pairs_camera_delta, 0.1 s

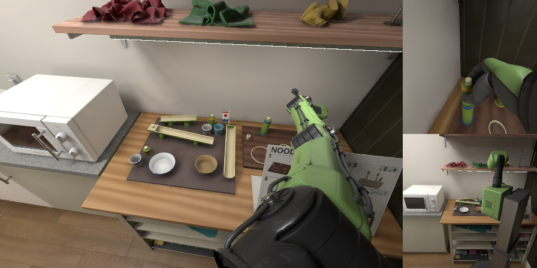R 549 -91 836, 29 21 93, 96 -3 -29, 29, tips 16 24 124, 24 69 125, 7 68 125, -11 43 56. Base. Head -40 45. Camera 693, 0 -71 -70

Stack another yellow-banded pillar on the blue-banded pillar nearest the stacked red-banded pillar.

position x=+1 y=+6 z=+7 rotation rx=+0.0 ry=-0.9 rz=-0.8 grip=-15 thumb thumb_x=+2 thumb_y=+20 thumb_z=-6 index index_x=-1 index_y=-11 index_z=-3 middle middle_x=-1 middle_y=-8 middle_z=-3 ring ring_x=+0 ring_y=+0 ring_z=+0 | base forward=+0 left=+0 turn_left=+0.0
